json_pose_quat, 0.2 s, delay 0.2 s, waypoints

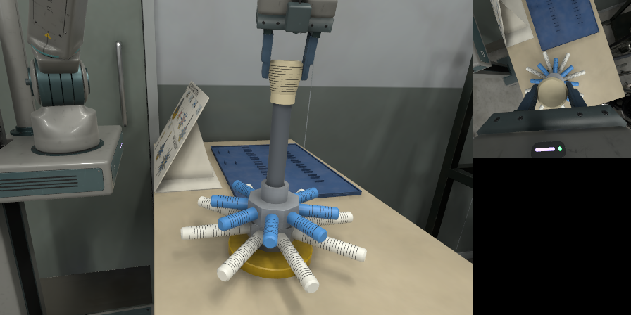R 490 -338 358, 7 35 -93, 97 -25 -2, 55. Base. Camera 271 -851 391, 25 91 -33, 97 -25 4
{"arm": {"position": [0.490, -0.338, 0.358], "rotation": [0.116, -0.778, -0.602, -0.138], "gripper": 0.055}, "base": [0.000, 0.000, 0.000]}

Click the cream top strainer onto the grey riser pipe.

{"arm": {"position": [0.490, -0.337, 0.359], "rotation": [0.112, -0.779, -0.602, -0.139], "gripper": 0.074}, "base": [0.000, 0.000, 0.001]}
